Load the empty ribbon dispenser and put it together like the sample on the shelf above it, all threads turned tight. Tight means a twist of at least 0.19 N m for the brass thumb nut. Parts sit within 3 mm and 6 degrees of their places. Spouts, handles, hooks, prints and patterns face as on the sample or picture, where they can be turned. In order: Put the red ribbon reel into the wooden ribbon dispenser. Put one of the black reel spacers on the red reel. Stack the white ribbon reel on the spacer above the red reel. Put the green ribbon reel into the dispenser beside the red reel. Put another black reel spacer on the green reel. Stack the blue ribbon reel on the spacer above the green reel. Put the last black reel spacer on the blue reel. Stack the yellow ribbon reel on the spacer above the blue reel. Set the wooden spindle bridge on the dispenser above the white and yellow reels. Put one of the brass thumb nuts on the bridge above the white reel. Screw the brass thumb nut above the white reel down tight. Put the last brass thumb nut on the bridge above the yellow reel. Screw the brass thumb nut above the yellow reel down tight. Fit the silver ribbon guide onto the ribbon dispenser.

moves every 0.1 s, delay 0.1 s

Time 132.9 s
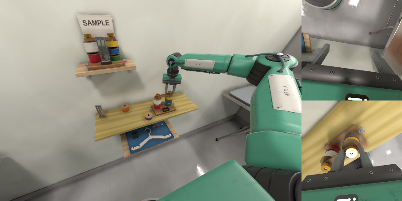C538 R533598397500600500600500502037e607535340 L371586263500600500407500463110e346564180 E479538

R501499499501447500500
R501500499501447501500e501505501
R501499499500448501500
R501499499500448500500
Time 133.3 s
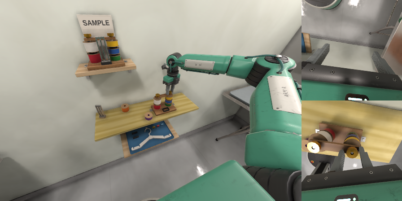C538 R533598397500600500569500573037e608537340 L371586263500600500407500463110e346564180 E479538

R501500499501448500500
R501499499500447500500e499502501
R501499499500447500500
R500499499500448501500
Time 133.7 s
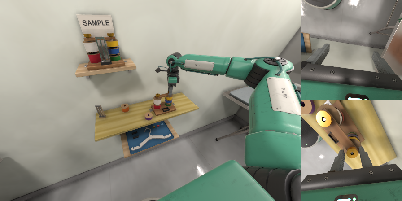C538 R533598397500600500487500599037e608539341 L371587263500600500407500463110e346564180 E479538

R500499500500448501500
R501499500501447500500e499502501
R501499499501447500500
R501499498500448500500
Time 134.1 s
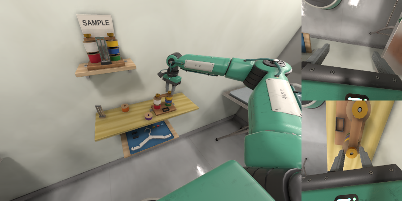C538 R533598397500600500421500561037e609540341 L371586263500600500407500463110e346564180 E479538

R501499499500448500500e498503502
R501500500500447500500
R500499499500448501500
R500499499500452501500e499502501
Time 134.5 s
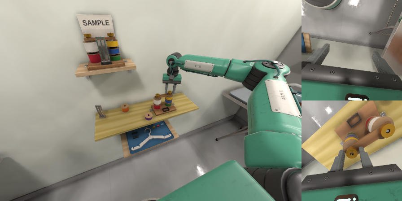C538 R533598397500600500400500498037e609542341 L371586263500600500407500463110e346564180 E479538

R501499499501469500500
R501499499501488500500
hold
hold
